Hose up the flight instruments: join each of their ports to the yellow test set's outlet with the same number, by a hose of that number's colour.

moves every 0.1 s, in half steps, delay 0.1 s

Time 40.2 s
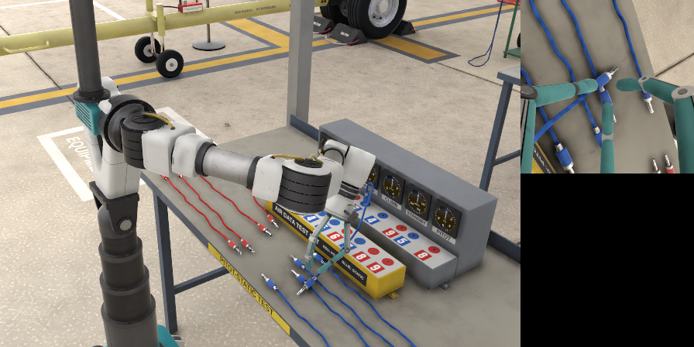C530 R536740544461586466410474535027t500480700i517510700m483510700e521646494

R496546496
R497528501
hold
Rm497500501
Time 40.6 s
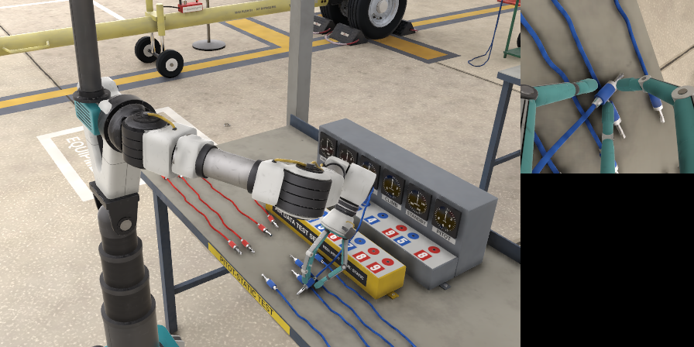C530 R535748542459584466412473539025t500480700i517510700m486509699e521649495

hold
Rm495501502
Rm494501502
Rt500503500i497499500m498499502
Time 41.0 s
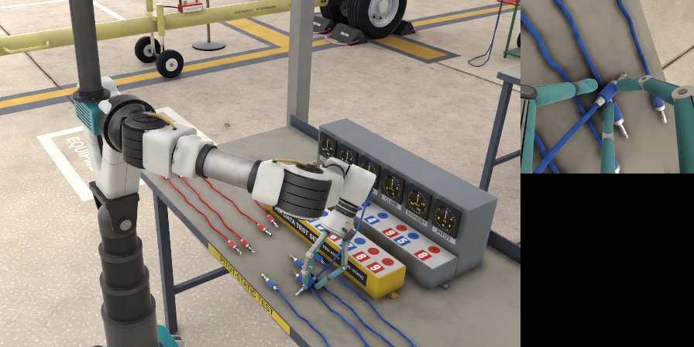C530 R535749542459584466412473539025t500480700i517510700m486509698e521649495

Rt500506500i495498500m501498501
Rm502499501
Rt500506500i496497500m503498501
R497498501t500506500i500499500m499501501
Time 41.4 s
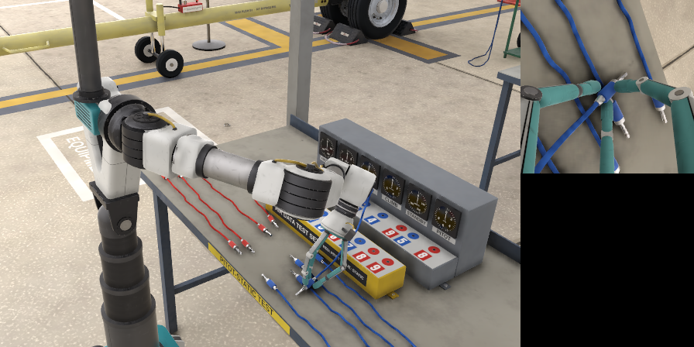C530 R535749542459584466412473539017t500485700i514508700m488507699e521649495

Rt500502499i497498499m502499499
Rt500505497i491495496m507496497
Rt500507496i487493495m511492495
Rt500508497m510493496
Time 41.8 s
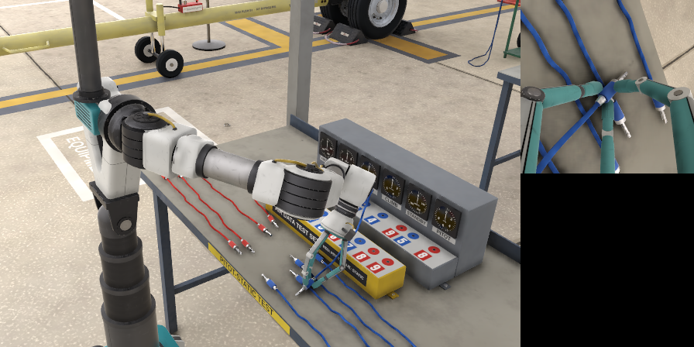C530 R535749542459584466412473539015t500487699i513507699m489507699e521649495

Ri489494496
hold
Rm510494496
hold
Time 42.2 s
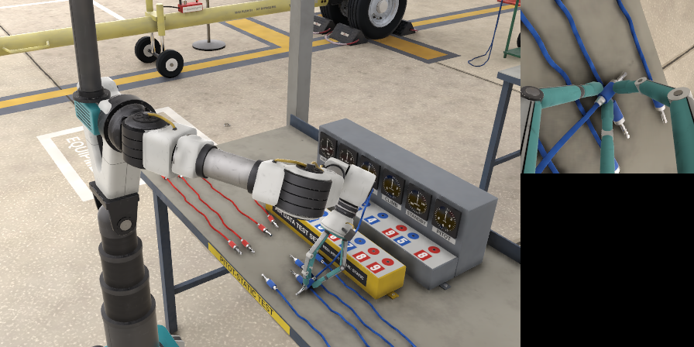C530 R535749542459584466412473539014t500487699i512507699m489507699e521649495

hold
hold
hold
R498500499
hold
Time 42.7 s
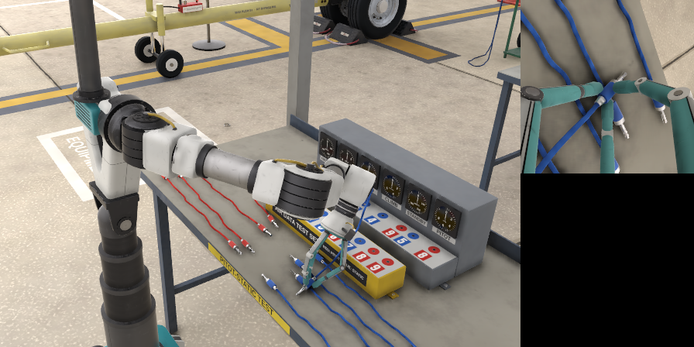C530 R535749542459584466412473539014t500487699i512507699m489507699e521649495

hold
Rt500507498i489495497
R497494501t500509498i487494496m513492495
R497466501t500513496i482491493m518489492
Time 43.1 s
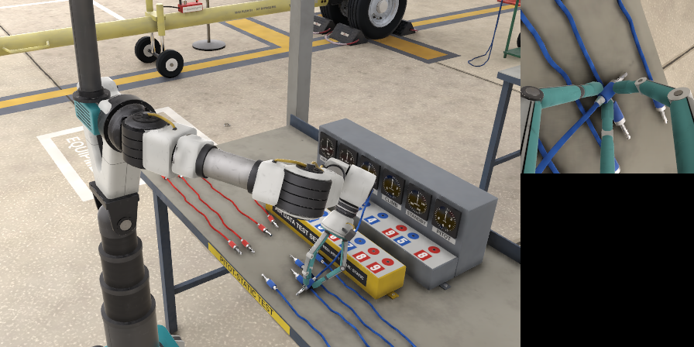C530 R535749542459584466412473539014t500487699i512508699m489507699e521649495

R501430503499502497500t500514495i481490492m519489491
R520396519504504488500i483490493m519488492
R539378537512508475500i485491494m519488492e488456474
R555386552533510452500t500511496i488493495m516489493e466460438
